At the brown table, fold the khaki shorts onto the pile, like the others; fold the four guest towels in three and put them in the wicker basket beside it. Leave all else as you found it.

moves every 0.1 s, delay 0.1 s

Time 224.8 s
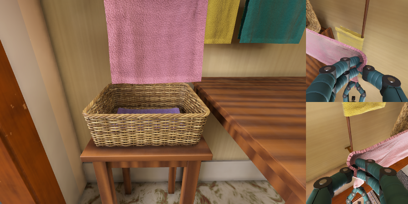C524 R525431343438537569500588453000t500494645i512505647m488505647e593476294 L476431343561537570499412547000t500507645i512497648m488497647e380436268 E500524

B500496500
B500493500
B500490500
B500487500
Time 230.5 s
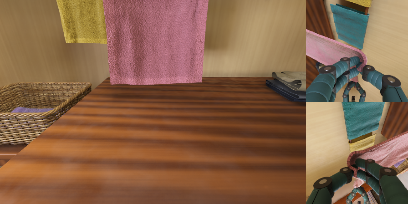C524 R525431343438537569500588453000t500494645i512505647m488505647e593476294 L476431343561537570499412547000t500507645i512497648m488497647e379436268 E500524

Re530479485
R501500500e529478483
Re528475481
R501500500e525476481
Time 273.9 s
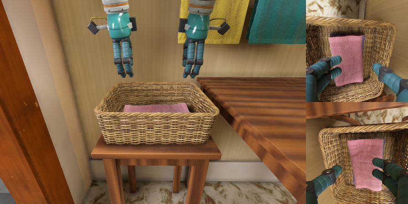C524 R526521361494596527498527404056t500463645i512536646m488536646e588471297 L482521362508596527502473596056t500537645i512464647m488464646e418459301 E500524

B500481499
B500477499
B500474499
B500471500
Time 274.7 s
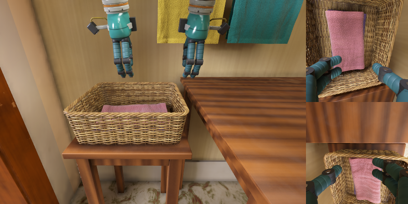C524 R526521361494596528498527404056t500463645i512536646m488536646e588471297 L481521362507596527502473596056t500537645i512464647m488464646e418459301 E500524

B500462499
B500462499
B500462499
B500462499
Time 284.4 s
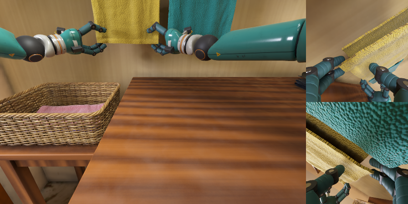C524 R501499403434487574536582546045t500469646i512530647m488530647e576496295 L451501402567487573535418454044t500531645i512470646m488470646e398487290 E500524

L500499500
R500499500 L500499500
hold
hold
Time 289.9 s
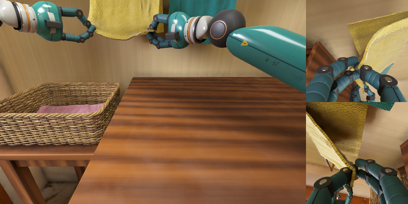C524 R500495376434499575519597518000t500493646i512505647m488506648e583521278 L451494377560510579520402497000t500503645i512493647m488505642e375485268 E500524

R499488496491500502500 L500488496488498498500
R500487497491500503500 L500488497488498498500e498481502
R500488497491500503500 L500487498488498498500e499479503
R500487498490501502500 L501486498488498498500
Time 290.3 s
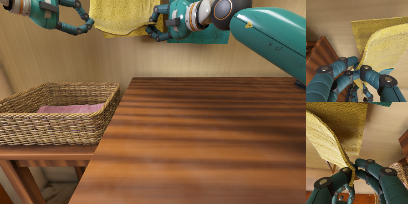C524 R500490375434506575515599505000t500493646i512505647m488506647e582520279 L451490375559522578517403515000t500503645i512493647m488505642e374478268 E500524

R500486498490501502500 L501487498488498499500
R500487498491500502500 L500488498488498499500
R500488498492500501500t500526484m500478488 L500487498489498499500
R500490498492501501500 L500488499491499499500
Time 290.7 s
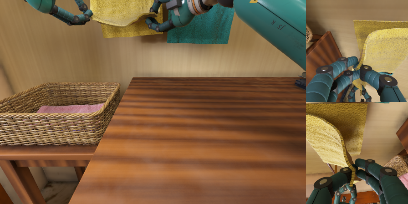C524 R500485374434515573512599491000t500493646i512505647m488506647e580516282 L451484374557535575514406532000t500502645i512493647m488505642e374472270 E500524

R500490498493501501500 L500490499492499499500
R500492499495500501500 L500493499493499499500
R500494500496500501500 L500494499495499500500
R500498500 L500496500498499500500
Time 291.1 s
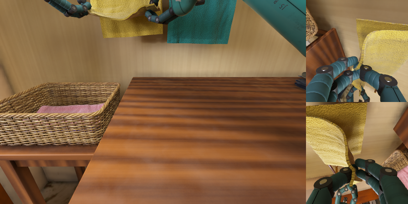C524 R500481373434521572510598481000t500493646i512505647m488506647e579513285 L451481373556542571512411543000t500502645i512493647m488505642e375468272 E500524

L500499500
R500500500
hold
R500499500 L500499500
R500494500500500501500 L500495500500500499500
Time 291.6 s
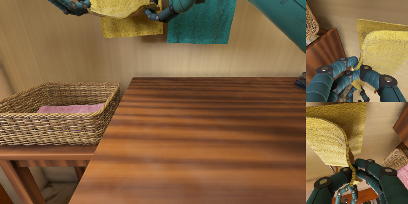C524 R500480373434522572510597479000t500493646i512505647m488506647e579512286 L451479373555544571512412546000t500502645i512493647m488505642e376467272 E500524

R500489499 L500489500500500498500
R500485499500501502500 L500485500500500498500
R500482499 L500483499501500497500
R500480499501501502500 L500481499501500497500
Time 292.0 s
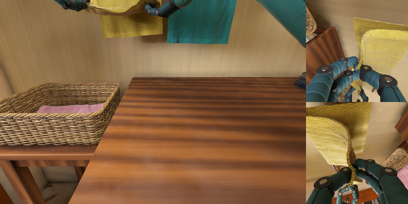C524 R500476373434521572508597479000t500493646i512505647m488506647e578511287 L451475373556543571510412546000t500502645i512493647m488505642e376466272 E500524

R500478499501501503500 L500479499500500496500
R500476499500500503500 L500477500500501496500
R500475499500500503500 L500476499501501496500
R500474499501501503500 L500475499501501497500
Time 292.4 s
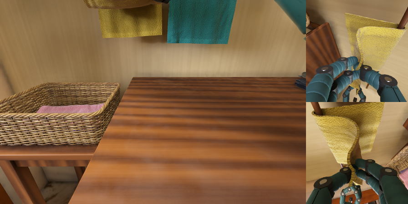C524 R500467372434518573504598479000t500493646i512505647m488506647e577507290 L451466373559539571505411545000t500502645i512493647m488505642e376465272 E500524

R500475499501501502500 L500475499501500497500
R500474499502500502500 L501474499502500497500
R501474499502500502500 L500475499502501498500
R500474499502501501500 L500475499503501498500
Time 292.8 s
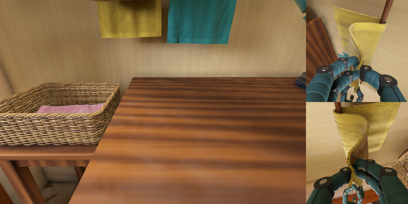C524 R500456372434515573501598481000t500494646i512505647m488506647e576502293 L451455372561535571501410543000t500502645i512493647m488505642e377462273 E500524

R500475499502501500500 L500475499504501498500
R500476499502500500500 L500476499504501499500
R501476499502500500500 L500476499504501500500
R501475499503500500500 L500475499505501500500e502490501
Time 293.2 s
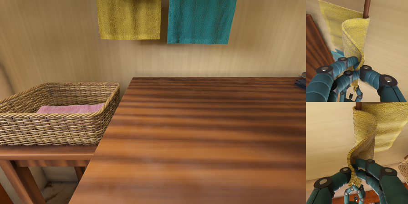C524 R500445371434512574500599484000t500494646i512505647m488506647e575495296 L451444372563530572500408539000t500502645i512493647m488505642e378460274 E500524

R500474499503500500500 L500474499505500499500
R499473499503500500500 L499474499506500499500
R499474499502501500500 L500475499506501500500
R500474500502501500500 L500474499506501500500
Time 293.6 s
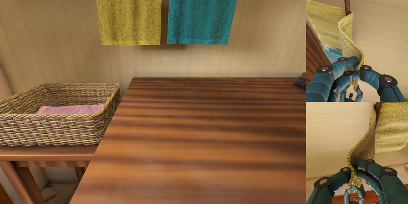C524 R500434371434509575500599488000t500494646i512505647m488506647e574488298 L451434371564524573500405532000t500502645i512493647m488505642e379457275 E500524

R500473499503500500500 L500473499506501500500
R500473499503500501500 L500474498506500500500
R500473499503501501500 L500474498506500500500
R501474499503501500500 L500475499506500500500
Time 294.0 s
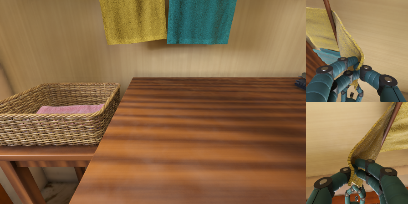C524 R500422370434506575500600492000t500494646i512505647m488506647e572480300 L451422371565518574500403523000t500502645i512493647m488505642e380454276 E500524

R501474499 L500475499505501499500
R500475498502500500500 L500476499505501499500
R500476498502500500500 L500476498505500500500
R500477498502500500500 L500477498504500500500
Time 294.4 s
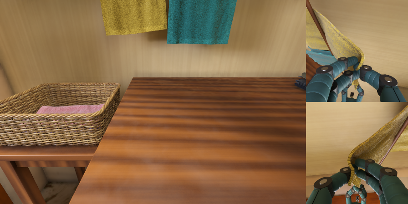C524 R500411370435503576500600495000t500494646i512505647m488506647e571472301 L451411370565512575500401516000t500502645i512493647m488505642e382452278 E500524

R501476498502501500500 L501476498504500500500
R501476498502501500500 L501476498504500500500
R500475498502500500500 L500476497504500500500
R500475498502500500500 L500475497504500500500
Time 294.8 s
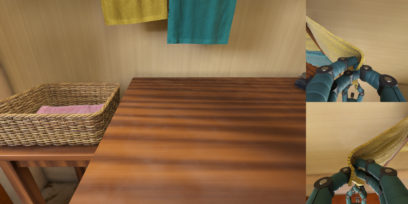C524 R500401369436501576500600498000t500494646i512505647m488506647e569464302 L451401370565507575500400510000t500502645i512493647m488505642e385448280 E500524

R501474497502501500500 L501474497504500500500
R502474497502501500500 L501474497504500500500
R502474497502500500500 L502474497504499500500
R502474497502500500500 L502475497503499500500
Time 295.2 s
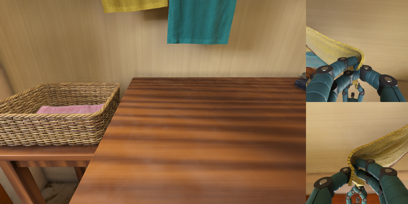C524 R501390368436499577500600501000t500494646i512505647m488506647e567455302 L452389369565503576500400504000t500502645i512493647m488505642e389444281 E500524

R502474496502501501500 L502475496503500500500
R502476496502501500500 L502476496504500500500
R502477496502500500500 L502477496503500500500
R503478496502500500500 L502479496503500500500
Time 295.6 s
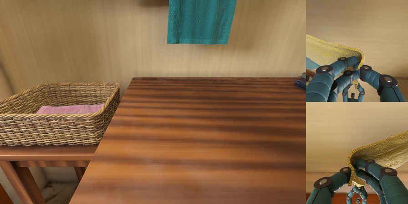C524 R501379366436497577500600503000t500494646i512505647m488506647e566447300 L452378367565499576500400499000t500502645i512493647m488505642e393438283 E500524

R503480495e494487497 L502480495503500500500
R502482495502500500500 L502483495
R502484495 L502484495502500499500
R503487494501501500500 L503487495
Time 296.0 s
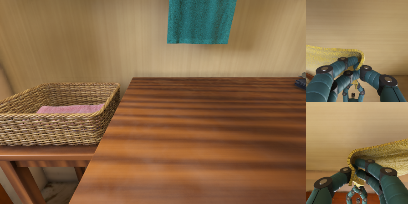C524 R502370364436495577500600506000t500494646i512505647m488506647e564440299 L453370365565497576500400496000t500502645i512493647m488505642e396434283 E500524

R504490494 L504490494502500500500
R503493494 L504493494
R503495494 L504495494
R504499492 L504499492
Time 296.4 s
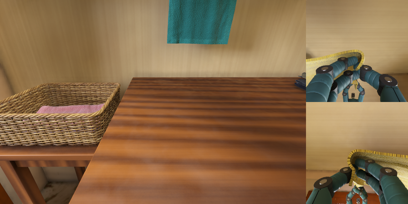C524 R504365362437495577500600507000t500494646i512505647m488506647e564437298 L455365363565495576500400493000t500502645i512493647m488505642e398431283 E500524

R506502490 L505502490
R507505488499500500500 L507505488499500500500
R509506486 L509507486498500500500
R510508485498500500500 L510508484498500500500
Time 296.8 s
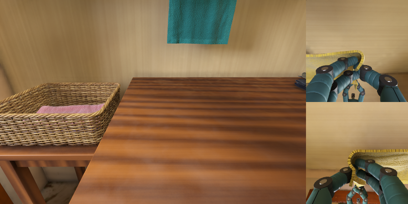C524 R506365358437495577500600507000t500494646i512505647m488506647e567438298 L457365359565495576500400493000t500502645i512493647m488505642e396432282 E500524

R510509485497500500500 L511509484498500500500
R511510486497500500500 L511510486497501500500
R511511487498499500500 L511512488497501500500
R511512490497499500500 L511512490497500501500
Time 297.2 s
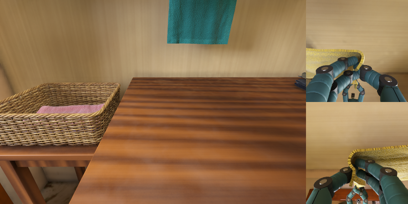C524 R511370351437498578500600503000t500494646i512505647m488506647e572441298 L462370352565497576500400497000t500502645i512493647m488505642e392433280 E500524

R510512493497500500500 L511512492497500501500
R510513494497500500500 L511513494497501500500
R511516496496500500500 L510516496496500500500
R511518497495500500500 L511518497495500500500
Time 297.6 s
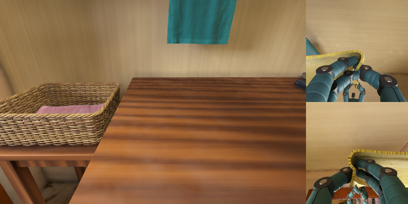C524 R515375347437501577500600499000t500494646i512505647m488506647e576446298 L466375348565501576500400501000t500502645i512493647m488505642e391434279 E500524

R511521497495500500500e508513501 L512521497495500500500
R512524497494500500500e508515501 L512524497495500500500e496503498
R512526497493500500500 L512526498494500500500
R513526497493500500500 L513526497493500500500
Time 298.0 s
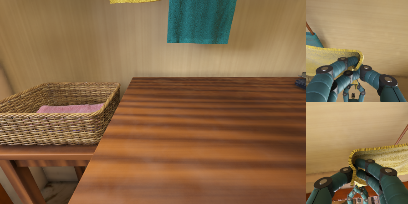C524 R519383346437505577499600493000t500494646i512505647m488506647e581451299 L471383347565506576500400508000t500502645i512493647m488505642e389435279 E500524

R513529498493501499500 L514529498492500501500
R513529498493501499500 L514530498492500501500
R513529498492500500500 L513530498493499500500
R512530499492500500500 L513530498493499500500
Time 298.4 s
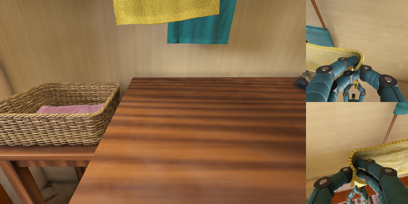C524 R526397345438514577500598481000t500494646i512504647m488506647e586459297 L477397346565515575501402520000t500502645i512493647m488505642e389438279 E500524

R512531499492501500500e510519497 L513530499492500500500
R512530499492501499500e508519497 L512530499492500500500
R512529499493500499500e508518496 L511530499492499501500
R511527498493500500500 L511527499493499501500
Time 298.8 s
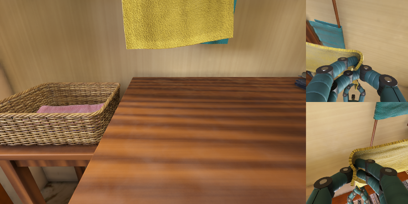C524 R531410344438524575499595470000t500494646i512504647m488505647e591467296 L482410345564524573500405531000t500502645i512493647m488505642e389440281 E500524

R511527499493501500500 L511527499493500500500t500477485
R510525499493500500500 L510525499494500500500
R508523500494500499500 L509523499494500500500
R507520500495500499500 L508520499495500500500e501503502
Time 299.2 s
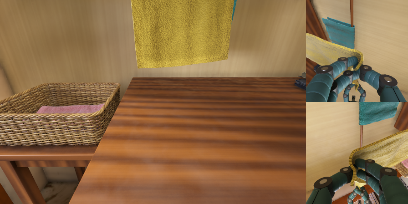C524 R536420344439530573499592462000t500494646i512504646m488505647e595475294 L486421344563530571500408539000t500502645i512493647m488505642e390443282 E500524

R507517499496500500500 L507518500496500501500e502501502
R506515499496501500500 L505514500496500501500
R505510499497501500500 L504511499497500500500
R502506500
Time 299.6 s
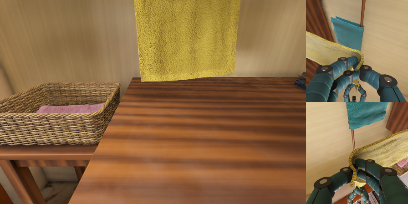C524 R539429343439536571499589455000t500494646i512504646m488505647e597479292 L490429344563536569501411546000t500502645i512493647m488505642e391444284 E500524

L501502500
hold
hold
hold
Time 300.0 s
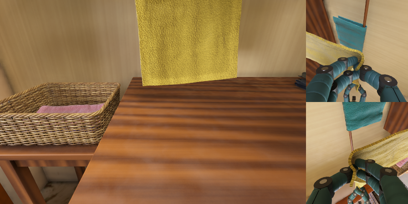C524 R540431343439537571499588453000t500494646i512504646m488505647e598480291 L491431344563537569501412547000t500502645i512493647m488505642e391444284 E500524

hold
hold
hold
hold
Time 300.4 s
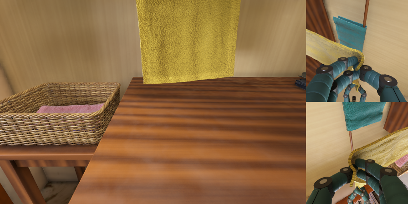C524 R540431343439537571499588453000t500494646i512504646m488505647e598480291 L490431344563537569501412547000t500502645i512493647m488505642e391444284 E500524

hold
hold
hold
hold
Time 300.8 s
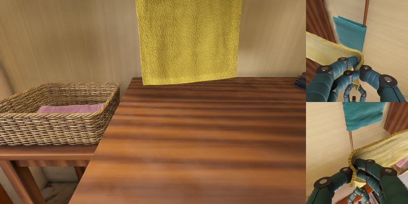C524 R540431343439537571499588453000t500494646i512504646m488505647e598480291 L491431344563537569501412547000t500502645i512493647m488505642e391444284 E500524

hold
hold
hold
hold
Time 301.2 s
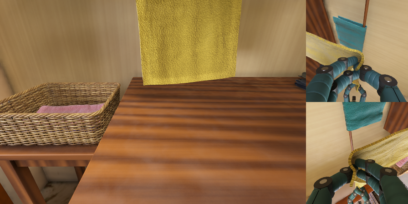C524 R539431343439537571499588453000t500494646i512504646m488505647e598480291 L491431344563537569501412547000t500502645i512493647m488505642e391444284 E500524

hold
hold
hold
hold
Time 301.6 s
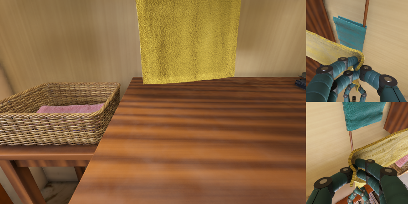C524 R540431343439537571499588453000t500494646i512504646m488505647e598480291 L490431344563537569501412547000t500502645i512493647m488505642e391444284 E500524

hold
hold
hold
hold
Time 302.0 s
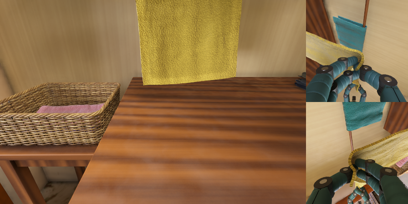C524 R540431343439537571499588453000t500494646i512504646m488505647e598480291 L490431344563537569501412547000t500502645i512493647m488505642e391444284 E500524

hold
hold
Re516493492
R501500500e530485484
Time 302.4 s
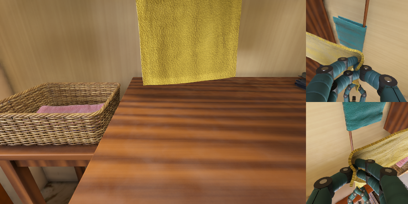C524 R540431343439537571499588453000t500494646i512504646m488505647e598480291 L490431344563537569501412547000t500502645i512493647m488505642e391444284 E500524

Re533481480
Re531479479
Re527478479
Re525477478 L500500500
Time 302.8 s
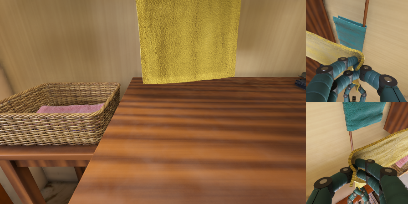C524 R539431343440537571499588453000t500494646i512504646m488505647e611472283 L491431344563537569501412547000t500502645i512493647m488505642e391444284 E500524

R501499500e523475477
Re520474477
Re516473478
Re513476480
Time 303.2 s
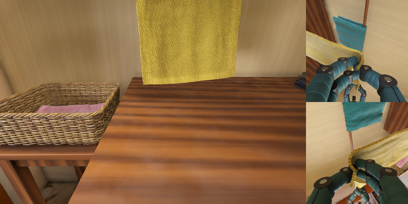C524 R539431343439537570499588453000t500494646i512504646m488505647e620461274 L491431344563537569501412547000t500502645i512493647m488505642e391444284 E500524

R501500500e511476480 Le500501500
Re508478482
hold
Re501494496
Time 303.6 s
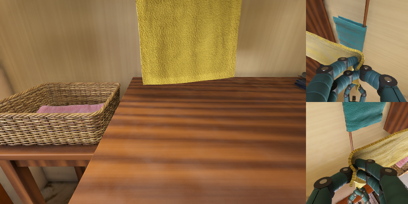C524 R539431343439537570500588453000t500494646i512504646m488505647e625451265 L491431344563537569501412547000t500502645i512493647m488505642e391445284 E500524

hold
R501499500
hold
hold
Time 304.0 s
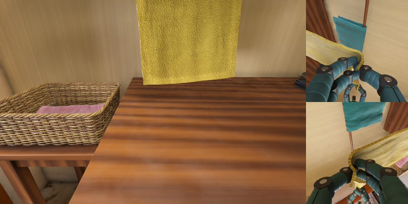C524 R539431343439537570500588453000t500494646i512504646m488505647e626450264 L491431344563537569501412547000t500502645i512493647m488505642e391445284 E500524

hold
R500503500 L500502500
R500506500499500500500 L500504501499499500500
R501508501 L500505501
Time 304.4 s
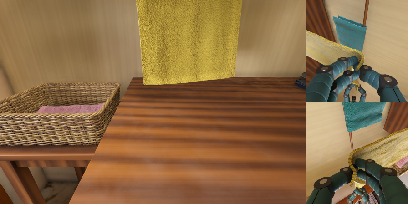C524 R540432343439537570500588453000t500494646i512504646m488505647e626450264 L491432344563537569501412547000t500502645i512493647m488505642e391445284 E500524

R501509501499500500500 L501506500499500500500
R501511501499501500500 L501507500499500500500
R500512500498501500500 L501508501498500500500
R500513501 L501509501
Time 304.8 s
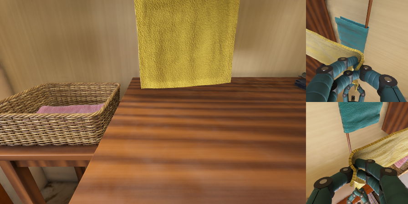C524 R540436344440538570499588452000t500494646i512504646m488505647e626451263 L491434344562538569501412548000t500502645i512493647m488505642e391446284 E500524

R501514501499500500500 L501509501498499500500
R501514501498500500500 L501509501
R502513501 L502509501499500501500
R501512501498500499500 L501510502498500501500
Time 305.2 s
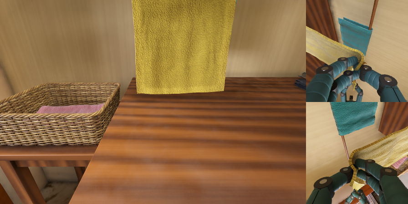C524 R540442344440540569499586450000t500494646i512504646m488505647e627453261 L491438345561540568500414550000t500502645i512493647m488505642e391447285 E500524

R501512502 L500510502
R501512502499501500500 L500510502498499500500
R501511502499501500500 L501510503
R501510504498500500500 L501509504499500500500
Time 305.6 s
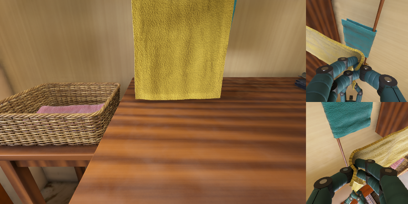C524 R541447345440541569499585448000t500494646i512504646m488505647e628454261 L492442345561542567501415553000t500502645i512493647m488505642e391448285 E500524

R500509507498500500500 L500509507499500500500
R500509511499501499500 L500509510499499500500
R499509513499501499500 L500509512498499501500
R499509513 L500509514
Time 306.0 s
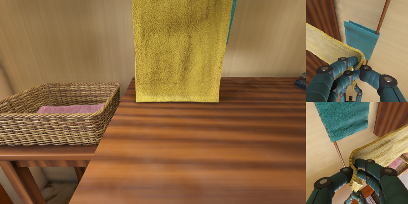C524 R541451348441543568499584446000t500494646i512504646m488505647e627456263 L492447348560543567500416554000t500502645i512493647m488505642e392451286 E500524

R500509514498501500500 L500509515499499500500
R500511514 L500511514499499500500
R500512514498501499500 L500512513498500500500
R501514514 L500513515498499500500e503503503
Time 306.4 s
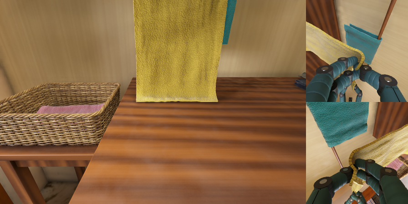C524 R541455354442545568499583444000t500494646i512504646m488505647e625458267 L492451354559545567500417556000t500502645i512493647m488505642e394453288 E500524

R500514515498500500500e495505508 L500514516498499501500
R500516517498500500500e494504508 L500515516498499501500
R500516517498501500500e493505509 L500516517498499500500
R500518517497501499500 L499518518498499500500
